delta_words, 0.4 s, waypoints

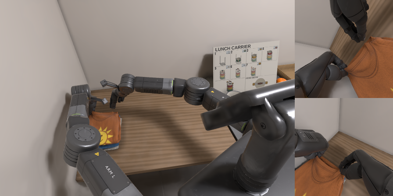R -218 672 638, -34 89 -29, -26 20 94, 0, tips 16 44 123, 25 52 126, 6 49 125, -10 41 61, -21 40 55. L -341 691 617, -30 94 -15, -11 -19 -98, 0, tips 14 -41 125, 24 -51 126, 8 -48 126, -10 -43 56, -22 -42 51. Base. Camera 764, -3 69 72, 100 4 0

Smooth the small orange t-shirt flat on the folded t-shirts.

R left 1 up 1 near 1 tipaway 1t500502499i499497499m499499500r500500500l500500500 L right 0 open 17t501518499i500480500m500478500r500501505l500501504
